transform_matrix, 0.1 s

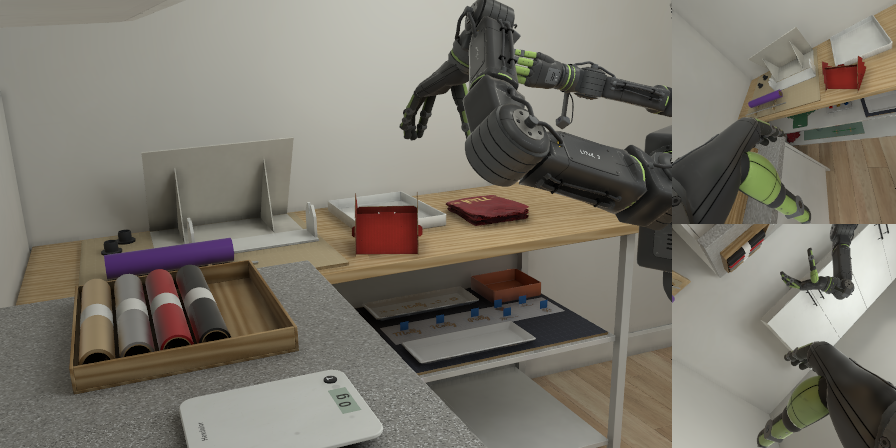R 529 -112 461, 92 29 28, -32 94 7, 96, tips 15 -12 123, 21 106 124, 4 106 125, -13 107 122, -28 104 102. L 403 288 375, 0 0 -100, -100 0 0, 96, tips 15 12 123, 21 -106 124, 4 -106 125, -13 -107 122, -28 -104 102. Base. Camera -334 1336 579, 67 -69 -28, -73 -69 -5
right matrix: 0.243 -0.322 0.915 0.529 0.153 0.944 0.291 -0.112 -0.958 0.069 0.279 0.461; gripper: 0.096; thumb: 0.015 -0.012 0.123; index: 0.021 0.106 0.124; middle: 0.004 0.106 0.125; ring: -0.013 0.107 0.122; little: -0.028 0.104 0.102
left matrix: 0.001 -1.000 -0.002 0.403 -1.000 -0.001 -0.001 0.288 0.001 0.002 -1.000 0.375; gripper: 0.096; thumb: 0.015 0.012 0.123; index: 0.021 -0.106 0.124; middle: 0.004 -0.106 0.125; ring: -0.013 -0.107 0.122; little: -0.028 -0.104 0.102
base: 0.000 0.000 0.000

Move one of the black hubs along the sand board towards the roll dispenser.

right matrix: -0.059 -0.113 0.992 0.558 0.369 0.921 0.127 -0.139 -0.927 0.374 -0.012 0.443
left matrix: 0.001 -1.000 -0.001 0.403 -1.000 -0.001 -0.001 0.287 0.001 0.001 -1.000 0.375
